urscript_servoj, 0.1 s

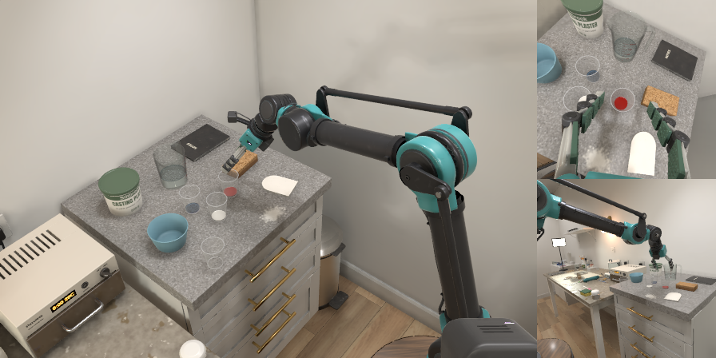R joints -32 24 109 18 59 147, 842 429 138, 30 49 -82, 86 -51 1, 80. Camera -358 395 1093, 75 -4 -66, -8 -100 -4
servoj([-0.5540, 0.4135, 1.9052, 0.3094, 1.0296, 2.5657])
rq_move(79)

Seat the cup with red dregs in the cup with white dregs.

servoj([-0.5720, 0.4761, 1.8989, 0.2813, 1.0680, 2.6011])
